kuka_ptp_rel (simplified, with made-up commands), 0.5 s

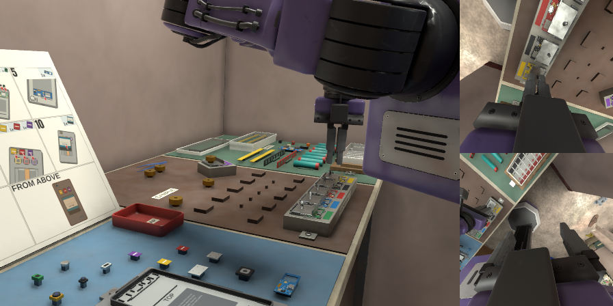R joints 151 68 69 122 1 -139 109, 338 -258 308, 0 0 -100, 0 -100 0, 94. L joints 103 17 79 112 -53 -95 -102, 365 -26 71, 0 0 -100, 67 74 0, 8. Torso joints 687. Base. Camera -241 587 252, 84 -50 -21, -50 -86 3

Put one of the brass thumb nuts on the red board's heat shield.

R: PTP_REL {A1 0.05, A2 0.18, A3 -0.04, A4 0.04, A5 0.04, A6 -0.12, A7 0.00}
L: PTP_REL {A1 7.86, A2 12.50, A3 -9.67, A4 1.81, A5 1.42, A6 5.30, A7 34.44}
L: GRIP(37.5)
